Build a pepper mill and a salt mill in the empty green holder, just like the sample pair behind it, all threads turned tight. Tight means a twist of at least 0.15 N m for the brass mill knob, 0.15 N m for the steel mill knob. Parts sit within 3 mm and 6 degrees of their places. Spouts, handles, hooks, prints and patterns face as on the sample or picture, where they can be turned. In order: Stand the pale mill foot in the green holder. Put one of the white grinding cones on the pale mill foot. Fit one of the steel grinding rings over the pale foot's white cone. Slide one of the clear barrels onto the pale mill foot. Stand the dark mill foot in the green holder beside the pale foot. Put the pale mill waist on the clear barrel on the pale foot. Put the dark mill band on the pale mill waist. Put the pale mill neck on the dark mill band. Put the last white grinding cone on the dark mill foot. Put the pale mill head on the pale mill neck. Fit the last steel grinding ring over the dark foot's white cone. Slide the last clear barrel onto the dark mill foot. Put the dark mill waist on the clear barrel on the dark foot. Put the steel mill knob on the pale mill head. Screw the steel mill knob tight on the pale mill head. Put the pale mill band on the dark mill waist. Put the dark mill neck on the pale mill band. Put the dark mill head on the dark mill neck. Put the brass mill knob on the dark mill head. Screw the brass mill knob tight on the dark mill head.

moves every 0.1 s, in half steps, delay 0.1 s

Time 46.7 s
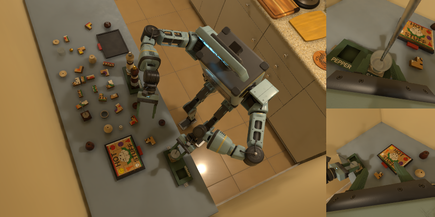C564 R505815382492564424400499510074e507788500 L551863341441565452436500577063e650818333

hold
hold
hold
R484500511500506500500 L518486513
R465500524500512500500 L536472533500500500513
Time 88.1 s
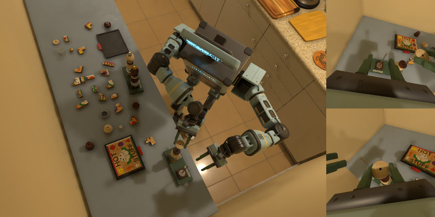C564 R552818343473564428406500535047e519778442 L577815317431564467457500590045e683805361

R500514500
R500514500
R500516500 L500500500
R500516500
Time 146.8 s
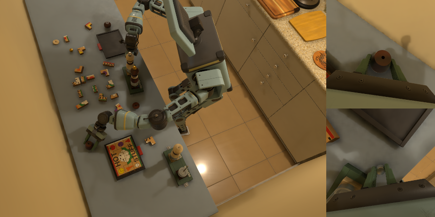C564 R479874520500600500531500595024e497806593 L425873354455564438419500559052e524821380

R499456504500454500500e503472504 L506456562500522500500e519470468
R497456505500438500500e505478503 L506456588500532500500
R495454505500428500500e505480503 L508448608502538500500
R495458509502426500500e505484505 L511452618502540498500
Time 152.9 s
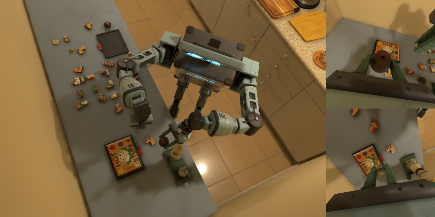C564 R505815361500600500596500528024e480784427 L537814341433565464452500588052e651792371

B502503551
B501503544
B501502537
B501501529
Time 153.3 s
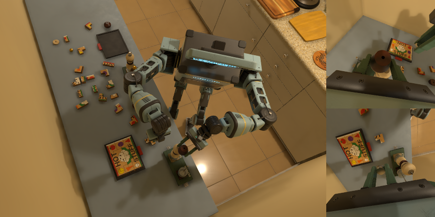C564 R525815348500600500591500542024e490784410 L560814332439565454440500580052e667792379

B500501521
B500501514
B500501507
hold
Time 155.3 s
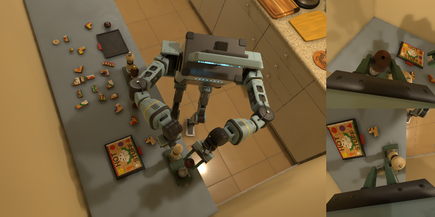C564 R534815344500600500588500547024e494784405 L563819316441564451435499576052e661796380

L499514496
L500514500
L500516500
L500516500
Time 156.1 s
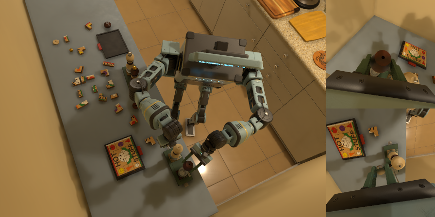C564 R534815344500600500588500547024e494784405 L563824316441564451435499576052e662799380

hold
L500530500
L500564500
L500588500
L500594500
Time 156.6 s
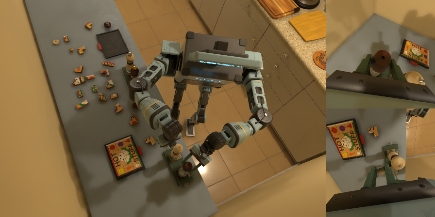C564 R534815344500600500588500547024e494784405 L563833316441564451435500576052e662806380

L500592500e502542500
L498580500e498534500
L500558500
L500538502500500500515
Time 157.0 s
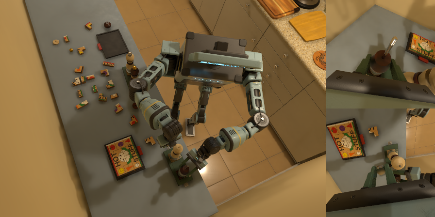C564 R534815344500600500588500547024e494784405 L563852316441564451435500576052e662814380

L500514500
hold
L500500500
hold
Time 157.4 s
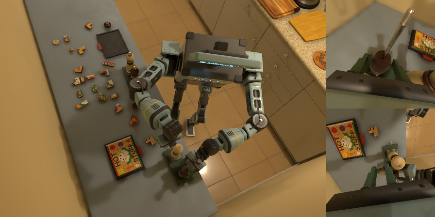C564 R534815344500600500588500547024e494784405 L563855316441564451435500576067e662815380

hold
R522500498 L519488515
R548500494 L538472532
R572500492 L555458542
R582500493 L560454545
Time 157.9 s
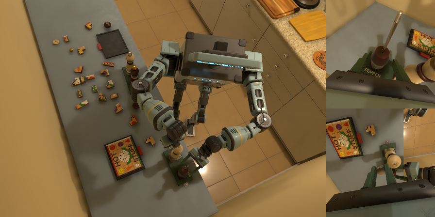C564 R543815343500600500588500547024e500783402 L570850322441564450435500576067e672812380

R566500493 L546464535
R540500495498498500500 L532476523
R516502497 L532482523
R504500499 L546484531
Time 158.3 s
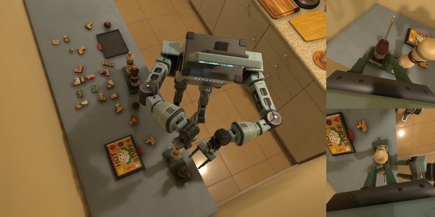C564 R553816342500600500588500548024e507783399 L579844328441564450435500576067e683809382

L564504542e569496523
L575524546e576506530
L561532541
L539530528
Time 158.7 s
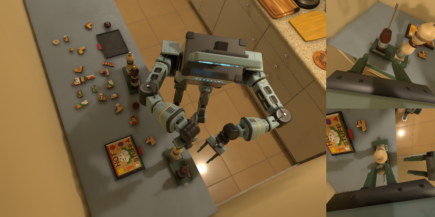C564 R553815342500600499588500548024e507783399 L593847337441564450435500576067e698811388

L518518513
hold
R500500500
hold
R500502502
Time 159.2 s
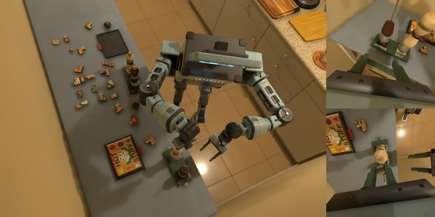C564 R553815342500600500588500548024e507783399 L595849339441564450435500576067e701812389

R497514507502500500500
R492528513
R494532513
R497526507
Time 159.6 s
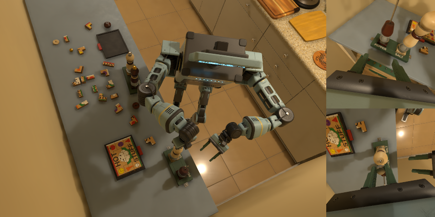C564 R552820344500600500588500548024e504785399 L595849339441564450435500576067e701812389

R498520502
R500516500
R500516500
R500518500
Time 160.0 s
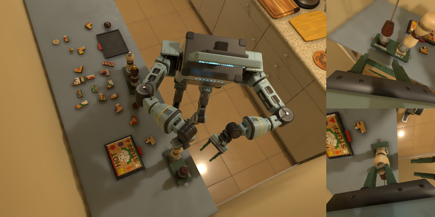C564 R552824344500600500588500548024e503787399 L595849339441564450435500576067e701812389

R500512500
hold
hold
R500504498500550500500
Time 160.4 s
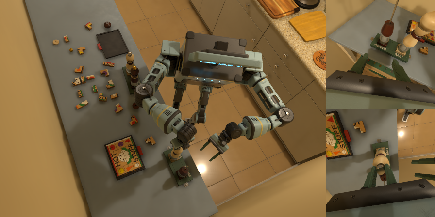C564 R552825344500600500588500548024e502788399 L595849339441564450435500576067e701812389

R500504498500598500500e497490507
R500504498498616500500
R500504498498618500500
R498504498498618498500
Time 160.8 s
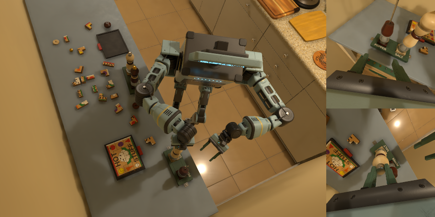C564 R552825344500600500598500481024e502786400 L595849339441564450435500576067e701812389

R498504498498618498500
R498504498500618500500e501488504
R498504498500618500500
R498504500498618500500
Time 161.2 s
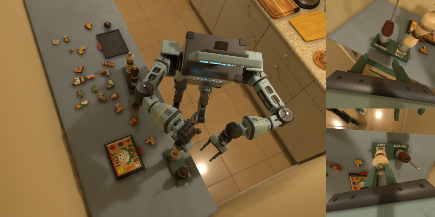C564 R552825344500600501548500412024e502784400 L595849339441564450435500576067e701812389

R498504500498618500500
R498504498498616498500e499484506
R498504498498618498500
R498504500498618500500
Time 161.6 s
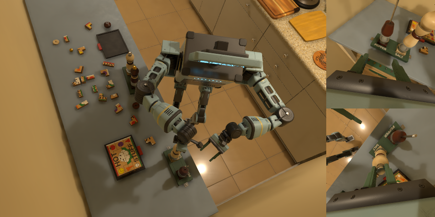C564 R552825344501600500463501407024e502781402 L595849339441564451435500576067e701812389

R498504498500618500500
R498504498500618500500
R498504500498618500500
R498504500498618500500e501484506
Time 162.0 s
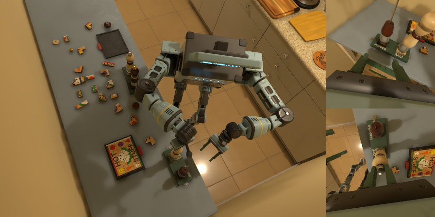C564 R552825344501600500405501470024e503779402 L595849339441564450435500576067e701812389

R498504500500618500500
R498502500500618500500
R498502500500618500500e505482505
R498502500498618500500
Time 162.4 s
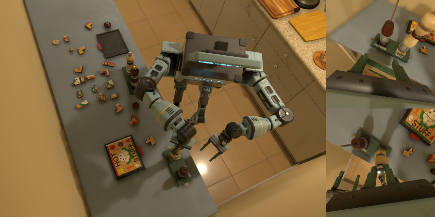C564 R552825344501600500416500555023e503775403 L595849339441564450435500576067e701812389

R500502500498616500500
R500502498500616500500
R500502498500616500500e511480506
R500502498498618500500
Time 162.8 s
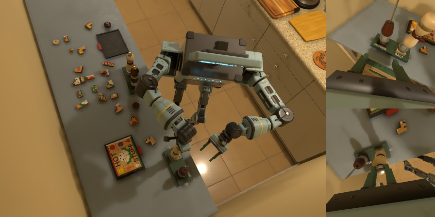C564 R552826344500600501489499599023e505771405 L595849339441564450435500576067e701812389

R498502500498608500500
R498502500498568500500
R498502498498526500500
hold
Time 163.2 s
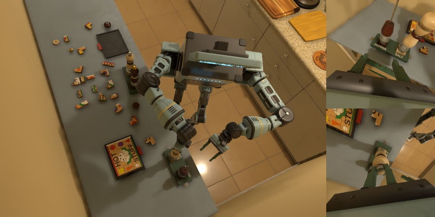C564 R552826344500600501550499586023e506769406 L595849339441564450435500576067e701812389

hold
R500502498498498500511
hold
R500500500
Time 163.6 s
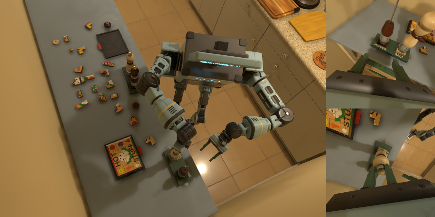C564 R552826344500600500551500586035e506769406 L595849339441564450435500576067e701812389

R500498500500500500500
R500498500500492500500
R500500500500450500500
R500500500502406502500
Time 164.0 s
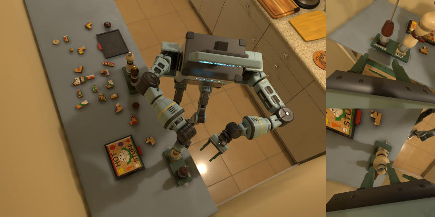C564 R552826344500600500544500590034e505770405 L595849339441564450435500576067e701812389

R500500500502386502500
R500500500502382500500e493516495
R500500500500380500500
R500500500500380502500
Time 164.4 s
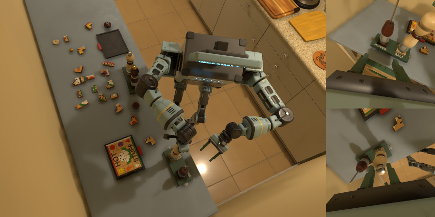C564 R552826344500600501462500592034e504774404 L595849339441564450435500576067e701812389

R500500500500380502500
R500500500502380500500
R502500500502380500500e497512496
R502500500500382502500
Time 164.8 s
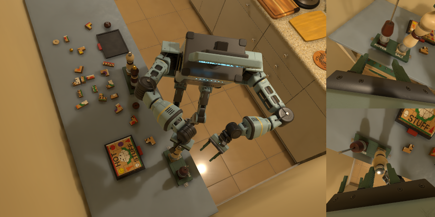C564 R552825344500600501404500527034e503777403 L595849339441564450435500576067e701812389

R502498500500382502500
R500500500502380500500
R498500500502382500500
R498500500500380500500e496508499
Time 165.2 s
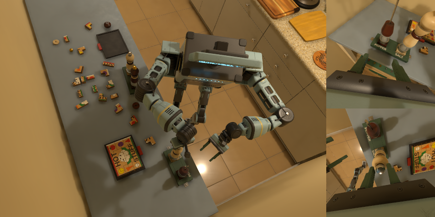C564 R552825344500600501419500442034e502781402 L595849339441564450435500576067e701812389

R500500502500380502500
R502498500502382502500
R502500500502382500500
R500500500502382500500
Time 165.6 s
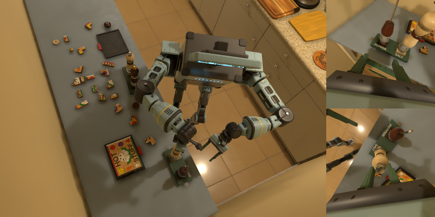C564 R552825344500600500495500400034e502783401 L595849339441564450435500576067e701812389

R498500500500380502500
R500500500500382500500e500504498
R500500500502380500500
R500500500502380502500
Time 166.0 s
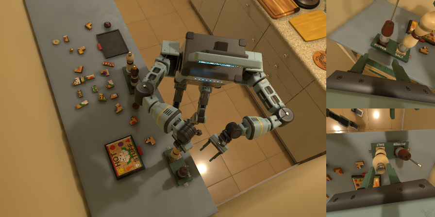C564 R552825344500600500575500434034e502785400 L595849339441564450435500576067e701812389

R502500500500384502500
R502500500500386500500
R500498500502386500500
R498500500502390502478e500502500
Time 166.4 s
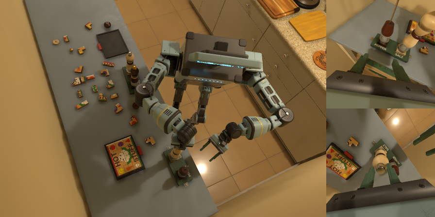C564 R552825344500600500599500515034e502788399 L595849339441564450435500576067e701812389

R500500500500426502500
R500500500500470500500
R500500500
R500500500500504500500
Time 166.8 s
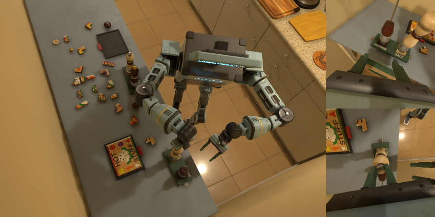C564 R552825344500600500583500556024e502788399 L595849339441564451435500576067e701812390

R500500500500538500500
R500500500500582500500
R500500500498608498500
R500500500498614498500
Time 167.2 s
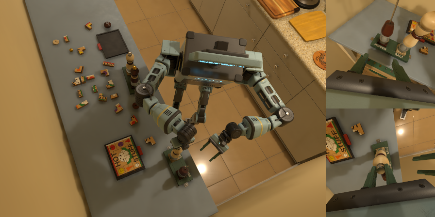C564 R552825344500600501598500519023e502787400 L595849339441564450435500576067e701812389

R498500500500612500500e501488504
R500500500500612500500
R500500500498612500500
R498500500498614500500
